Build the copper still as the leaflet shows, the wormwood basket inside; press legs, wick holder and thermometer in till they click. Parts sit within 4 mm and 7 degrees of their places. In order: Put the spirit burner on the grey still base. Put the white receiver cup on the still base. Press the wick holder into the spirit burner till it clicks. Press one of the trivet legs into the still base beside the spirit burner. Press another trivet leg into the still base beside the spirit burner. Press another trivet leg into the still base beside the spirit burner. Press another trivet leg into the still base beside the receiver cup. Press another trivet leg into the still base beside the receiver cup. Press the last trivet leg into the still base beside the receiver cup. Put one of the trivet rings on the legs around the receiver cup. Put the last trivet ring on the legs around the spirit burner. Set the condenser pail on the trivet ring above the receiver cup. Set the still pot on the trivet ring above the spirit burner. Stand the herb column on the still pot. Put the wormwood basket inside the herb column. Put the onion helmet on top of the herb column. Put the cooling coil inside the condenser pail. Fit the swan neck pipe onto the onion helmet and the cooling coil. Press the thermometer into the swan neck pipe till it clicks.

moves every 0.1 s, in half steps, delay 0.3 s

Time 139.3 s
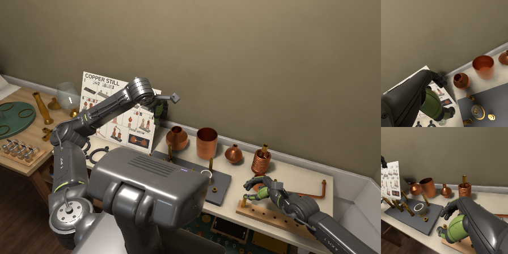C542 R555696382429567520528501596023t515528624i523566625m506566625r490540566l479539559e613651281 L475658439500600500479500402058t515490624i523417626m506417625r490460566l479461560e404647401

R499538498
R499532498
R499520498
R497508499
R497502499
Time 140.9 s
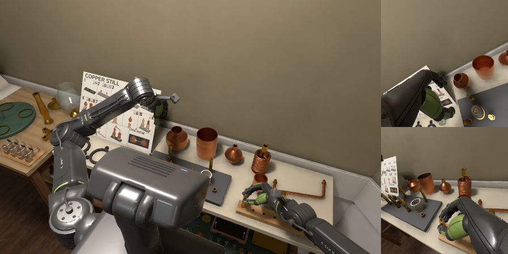C542 R555705382428567520527501596010t515533625i524558625m507558626r490540566l479539559e613654282 L475658439500600500479500402058t515490624i523417626m506417625r490460566l479461560e404647401

Rt501511497m499495498l501500497
Rm500495498r500500497
Rr500500497l501501497
Rm500494498
Rr500500497l500500498
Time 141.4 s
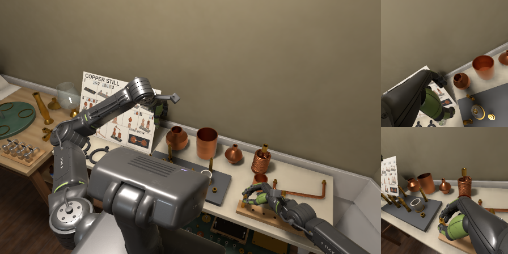C542 R555705382428567520527501596008t515535624i523558625m506558625r490540563l479539557e613654282 L475658439500600500479500402058t515490624i523417626m506417625r490460566l479461560e404647401

Rr500500497l500500498
Lt500502500i499497500m499505498
Lt500509501i497489501m499519489
Rr499501498l500501498 Lt500517500i494484500m499532472
Lt500519498i494484498m500532461
Lt500513498i495489497m502518464
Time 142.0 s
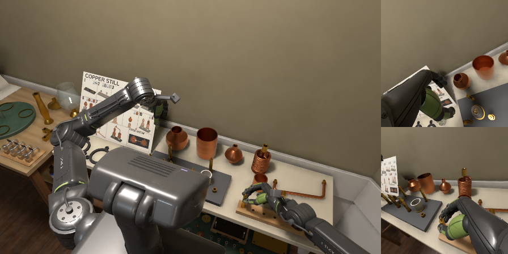C542 R555705382428567520527501596008t515534624i523558625m506558626r491540558l479540553e613654282 L475658439500600500479500402058t515491624i523415626m506421624r490460566l479461560e404647401

Rr500502499l500501499
Lm500501491
Lm500500497
hold
hold
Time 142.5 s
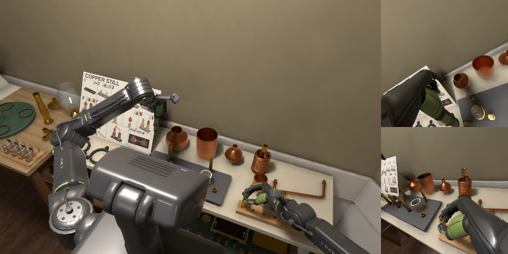C542 R555705382428567520527501596008t515534624i523558625m506558626r490541556l478541551e613654282 L475658439500600500479500402071t515512623i516395624m506456578r490460566l479461560e404647401

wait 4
R499484498 L488504498500504500500
R494470500e501488502 L477512501500508500500
R468462516499498498500e501488528 L454522504500512500500
R441462536498496496500e499494564 L435534506500518500500
R421466550500492494500t501512496i499495498m499494497r500501500e495498587 L421544509500524500500
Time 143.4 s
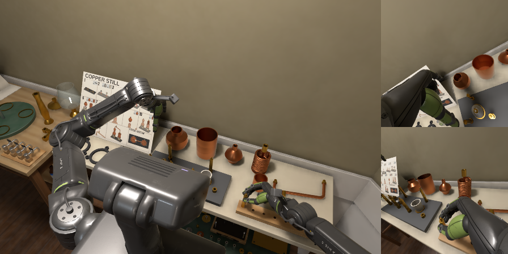C542 R555703382428567520527501596008t515534624i523558625m506558626r490542556l478542551e613653282 L474659439500600500477500403072t515512623i515395624m506456575r490460566l479461560e403647400

R415472555499488492500t501513496i499494498m499493497e488498600 L414550512499528498500
R424480551500488494500t501514495e480498597 L411548511501528497500
R436488540500492496500e478500581 L412550509500528500500
R455496528501496497500 L416546507500528500500
R472504516t501513496i499493498m500492496 L417548509500526500500
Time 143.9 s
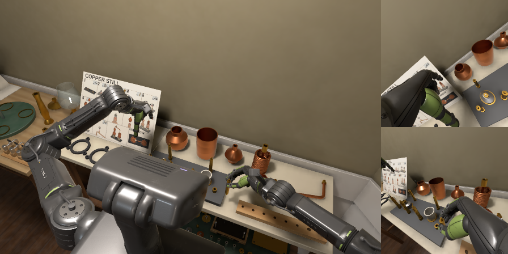C542 R538695394430570514520501598008t515535624i523558625m506557625r490543556l478542551e612651299 L455671442500600500458500409072t515512623i515395624m506456575r490460566l479461560e384653389

R490508506 L417548509500526500500
R497506499 L415548510500528500500
R501502497 L415550510502528499500
L417552509502528499500
L420556510501528502500
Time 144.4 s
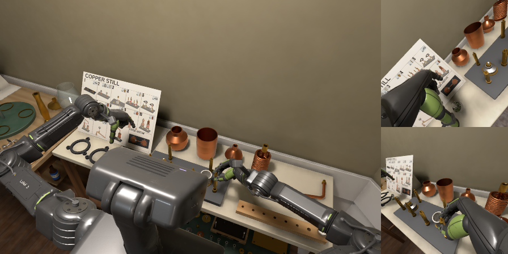C542 R529696400431572512517500598007t515535624i524557625m506557625r490543556l478542551e608653312 L432685445500600499436499423072t515512623i515395624m506456575r490460566l479461560e368652372

L421558509501526502500
L428562509501520502500
L435562506501512502500
L448562505
L462560503
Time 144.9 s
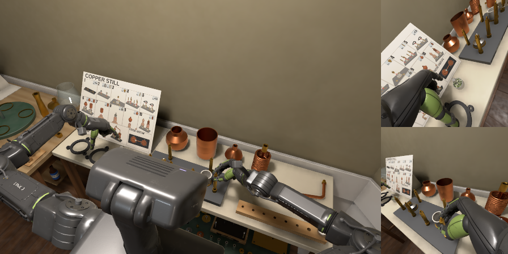C542 R529696400431572512517500598007t515535624i524557625m506557625r490543556l478542551e608653312 L410700448500600499420500441072t515512623i515394624m506456575r490460566l479461560e364650365

L480546500
L493528499
L499510498
L501500497
hold
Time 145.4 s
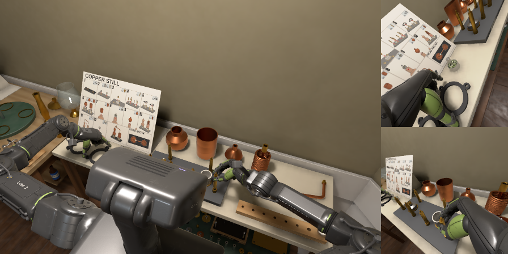C542 R529696400431572512517500598007t515535624i524557625m506557625r490543556l478542551e608653312 L399717449500600499417500444072t515512623i515394624m506456575r490460566l479461560e364653366

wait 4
R503498497 L502496499
hold
R503498497
hold
hold
